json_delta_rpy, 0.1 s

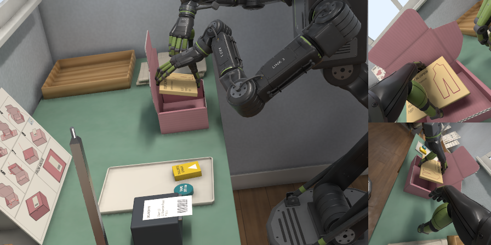R 476 -237 914, 11 3 -99, 34 94 7, 83, tips 15 -2 125, 21 96 126, 4 95 125, -13 96 122, -27 96 106. L 506 -22 897, 25 1 -97, -97 0 -25, 96, tips 16 16 120, 21 -117 116, 4 -117 118, -13 -117 115, -28 -113 96. Base. Camera 416 1632 1598, 5 -89 -46, -99 1 -14

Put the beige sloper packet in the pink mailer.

{"left": {"position": {"x": -1.6, "y": 21.9, "z": 0.7}, "rotation": {"roll": 0.3, "pitch": 1.2, "yaw": -2.3}}}
